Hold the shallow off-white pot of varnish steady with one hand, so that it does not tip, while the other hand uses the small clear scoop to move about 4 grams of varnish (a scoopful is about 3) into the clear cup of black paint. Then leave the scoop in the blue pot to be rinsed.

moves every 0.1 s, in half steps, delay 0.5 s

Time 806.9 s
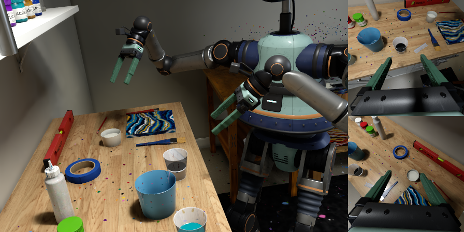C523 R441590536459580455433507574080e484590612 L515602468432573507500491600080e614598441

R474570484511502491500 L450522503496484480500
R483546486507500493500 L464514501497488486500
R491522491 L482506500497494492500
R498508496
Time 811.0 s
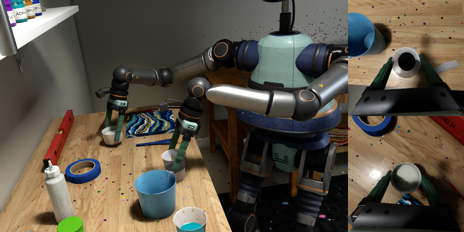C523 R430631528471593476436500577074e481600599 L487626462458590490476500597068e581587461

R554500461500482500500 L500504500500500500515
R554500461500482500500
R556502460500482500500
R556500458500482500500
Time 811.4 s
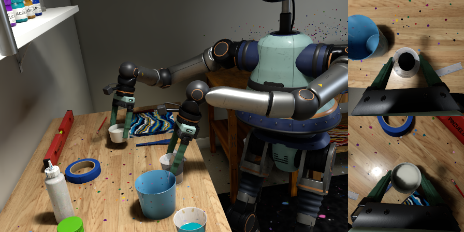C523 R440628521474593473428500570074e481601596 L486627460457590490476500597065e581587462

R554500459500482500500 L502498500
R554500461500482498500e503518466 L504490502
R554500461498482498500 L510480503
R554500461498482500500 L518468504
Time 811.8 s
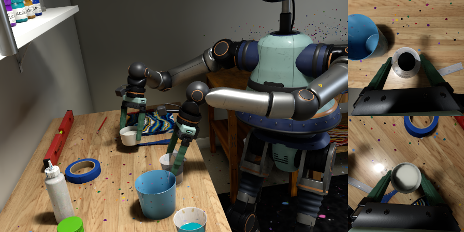C523 R452628512478593470419500559074e480604591 L486627460457590490476500597080e581588462

R556500460500480500500 L529460509498500504500
R556500460500482500500 L544464522497502510500e539518462
R556500460500482500500e497492468 L557472531498502516500
R556500460500482500500 L570480538496504522500
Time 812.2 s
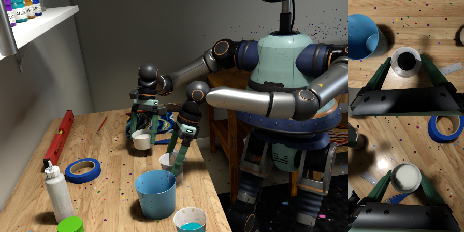C523 R464628503483593467412500548074e481607583 L487626460457590490476500597080e582587461

R554500461500482500500 L578484543495504527500
R554500461500482500500 L583486546495504529500
R549500465500484500500 L581486547497506528500
R543500470498486500500 L579486547497506526500
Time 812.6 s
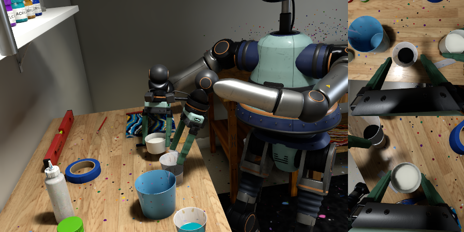C523 R477628494487593465406500535074e481608575 L494618463452587489477500597080e590590453

R534498477498488500500 L570486541496504524500
R523500484500492500500 L551490531498504518500
R515500491500496498500 L532496519499502510500
L515500509498500504500
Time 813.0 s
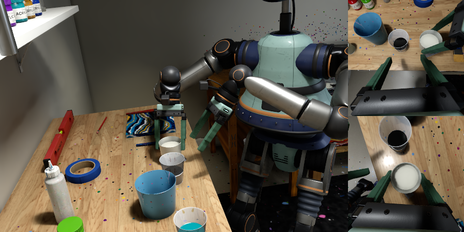C523 R488628485492593464402500522074e482608566 L512614472435575486480500598080e607599444

hold
L500500502
hold
R500500498
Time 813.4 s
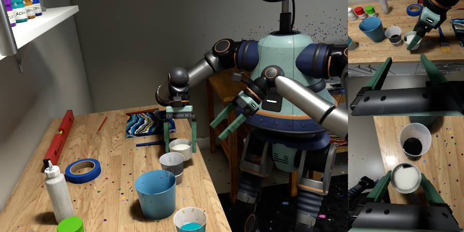C523 R495629480494593463401500514074e483609562 L525611480423562487483500598080e617604442

R503504494
R507508489
R510516483
R512522479500500502500
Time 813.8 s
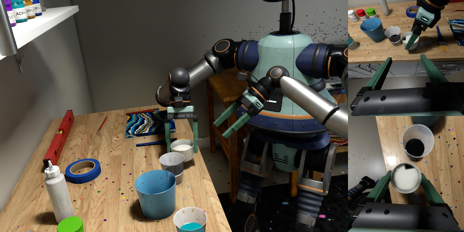C523 R495628480495593463401501514074e483609562 L527611481422561486482500598080e617604442

R512522481
R509520485
R503518494
R500514498
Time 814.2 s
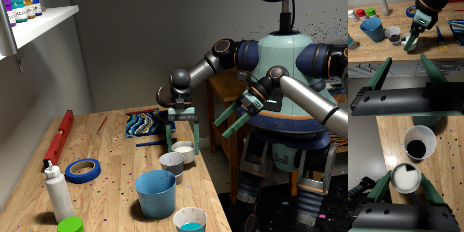C523 R497631478495593463401501514074e484610560 L526611481422562486482500598080e617604442

R500510500
R500506500
hold
hold
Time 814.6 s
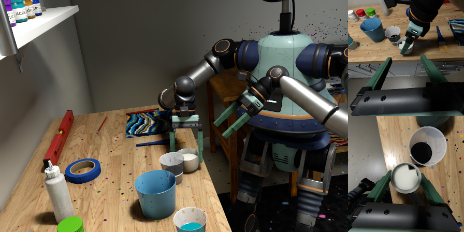C523 R499635475495593463401500514074e486612558 L526611481422562486482500598080e617604442

R500504500502500500506
hold
hold
hold
R502496502
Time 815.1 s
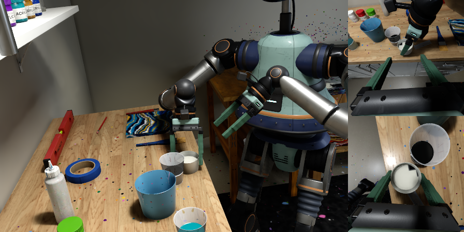C523 R499636474495593463401500514074e486612559 L526611481422561486482500598080e617604442

R502490504
R499480510
R496470520498496500500
R493464533498492500497
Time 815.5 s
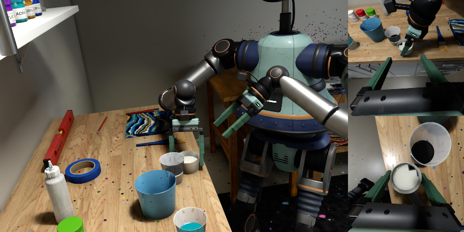C523 R499637475495593463401500514080e486612559 L526611481422562486482500598080e617604442

R485468550498484498500
R474476565496476498497
R465484580496470498500
R464488584496468498497e490484605 L498502500
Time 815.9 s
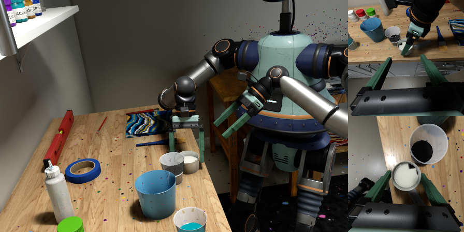C523 R498632478495593462401500512080e485611560 L526611481422562486482500598080e617604442

R464490584494468499500e498480607 L494506499
R464492582494466499497 L488512497500500502500
R465496578496466500500 L478520496499500506500
R468500565496468500497 L471526493499500506500
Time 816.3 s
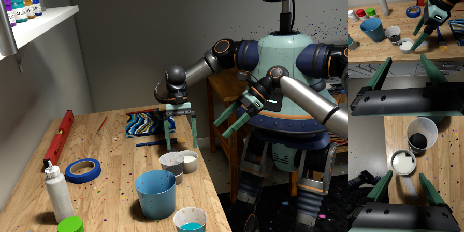C523 R493627491502592460400501496074e481607576 L526611481422562486482500598080e617604442

R478514538496472498500 L467530491499500506500
R485524513496476498497 L463532491499500508500
R494526497498484500500 L465532493499500508500
R499520492500490500497 L469528493499500508500
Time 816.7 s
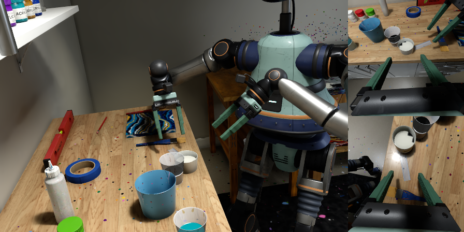C523 R486625509513590458404500471068e481601599 L523614480421560486482500598080e618606443

R499512494 L478520496
R500504498500498500497 L486514497
L494506499500500502500
R500500500500500500497
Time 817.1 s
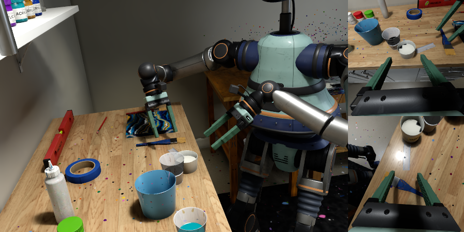C523 R482629514521588458411500454062e483599605 L516621478418556485482500598080e618611445

hold
R500500500500500500497
hold
R502500500500500500497
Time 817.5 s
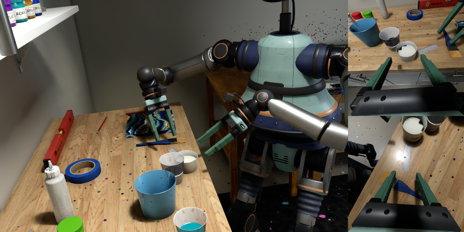C523 R482631513522588459412500452056e483600604 L512624478417553485482500598080e617613447

hold
R500500500500500500497
R502504498
R503512494
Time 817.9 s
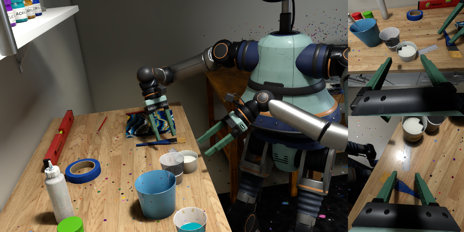C523 R482631513522588459412500452050e483600604 L512624478417553485482500598080e618613447

R509524487
R510532479
R512532479
R508528483
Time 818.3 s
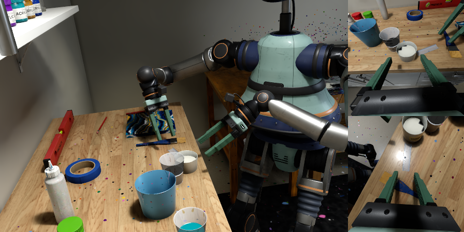C523 R482631513522588459412500452044e483601604 L512624478417553485482500598080e618613447

R507520491
R503512494
hold
hold
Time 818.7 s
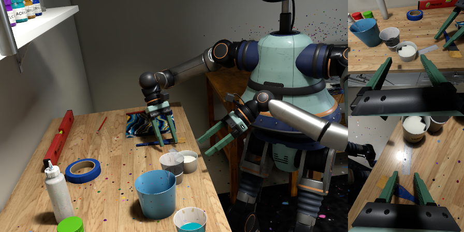C523 R484637509522588459412500452044e483604601 L512624478417553485482500598080e618613447

R500502500500502500497
hold
R500502500500500500497
hold
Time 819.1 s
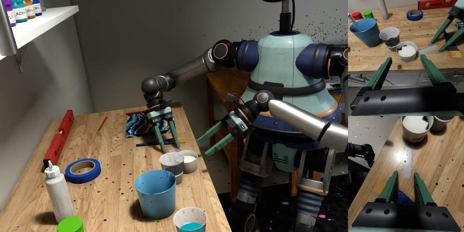C523 R485640507522588459412500452044e484606600 L512624478417553485482500598080e618613447

R500502500500500500497
hold
R500502500500500500497
hold
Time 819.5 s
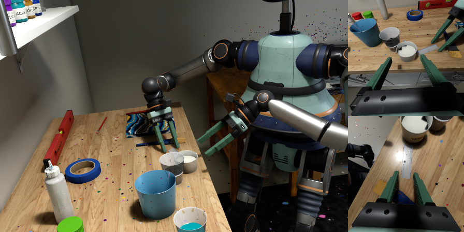C523 R485640507522588458412500453039e484606600 L512624478417553485482500598080e618613447

R500502500500500500497
hold
R500502500500500500497
hold
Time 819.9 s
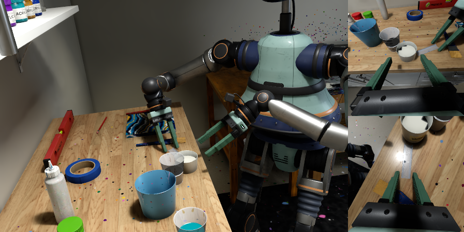C523 R485640507522588458412500453033e484606600 L512624478417553485482500598080e618613447

R500502500502500500497
hold
R498502500500500500497
hold
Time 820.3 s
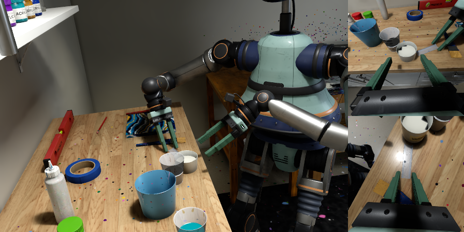C523 R485640507522588458412500453028e484606600 L512624478417553485482500598080e618613447

hold
R498494500
R498484502
R496462502500498500500
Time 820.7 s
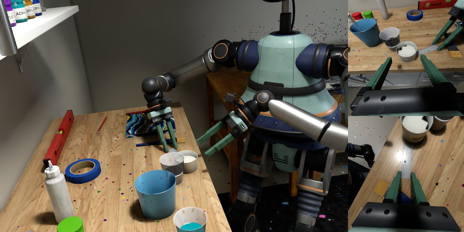C523 R485640507522588459412500453025e484606600 L512624478417553485482500598080e618613447

R494440505500494500500
R492424503502490502500
R492422497504486504500
R492432483507480505500
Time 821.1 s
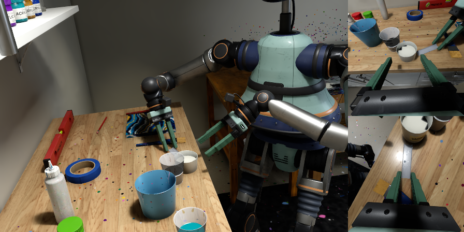C523 R485638508522588459412500453025e483605600 L512624478417553485482500598080e618613447

R491450471509474509500
R490464463509470511500e484476419 L494504499
R490474461509470513500e487464425 L484508500
R490476459509470513500e489456429 L470516499500498500500
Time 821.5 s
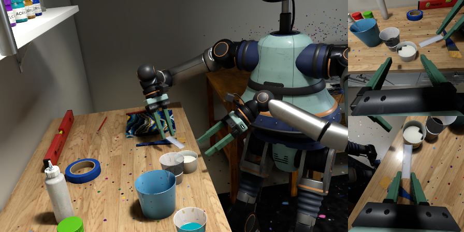C523 R483621507524590463416499445025e480601594 L512624478417553485482500598080e618613447

R490476457511470513500e494450432 L456522498500496500500
R488476457511468513500e499450432 L453524496500496500500
R488476459509468513500e504450435 L459522496
R494478460509472515500e508452439 L467520495500498500500
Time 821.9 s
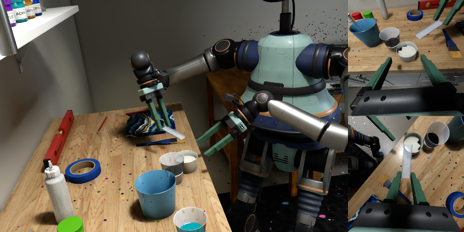C523 R481614499523594475431498428025e476596576 L510625477417553485482500598080e616613447

R501480466512478519500e511450447 L473518495
R509484473512484521500e510452459 L480514496
R518490478510492525500e511462469 L486510497
R519494486508498523500e510472475 L492504499
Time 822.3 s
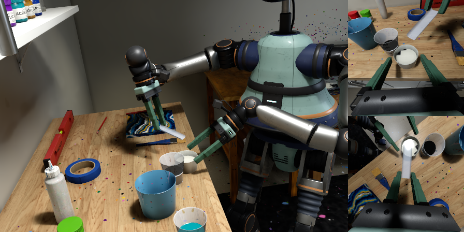C523 R479609491520597487448499414025e476585561 L501630477417553483480500598080e610615451

R515496493508500517500e508476481 L498500498
R510500497505500510500e505486489
Re502496496
hold
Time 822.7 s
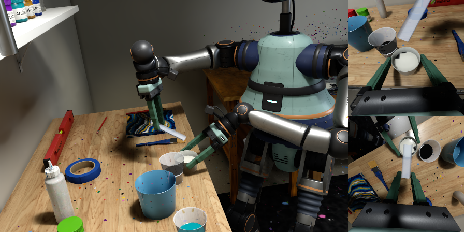C523 R481606485505600498459500409025e479575551 L496633476417553482479500598080e607615453

R500500500
L500502500500500500497
hold
L500500500500500500497
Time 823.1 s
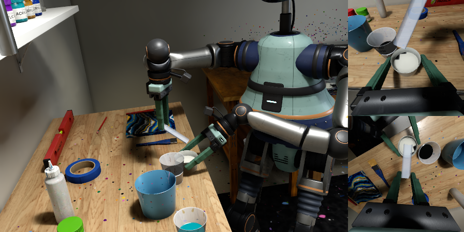C523 R483605484496600502460500409025e480571548 L496633475417553482479500598080e607615453

L500500500500500500497
L500500500500500500497
hold
hold
